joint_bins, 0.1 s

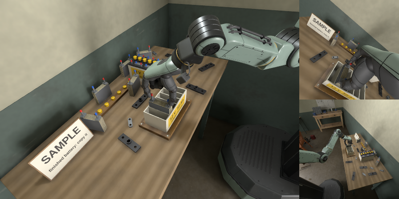R joints -50 29 86 -28 -90 45, 558 448 139, 1 0 -100, 100 -1 1, 46, tips 20 11 149, 20 97 150, 8 54 76, -14 51 67. Torso joints 678. Base. Camera 341 803 539, 42 -58 -70, -85 -51 -9

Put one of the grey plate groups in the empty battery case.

128 128 127 128 129 129 67 128 128 128 128 128 128 128 128 128 128 128 128 128 128 128 128
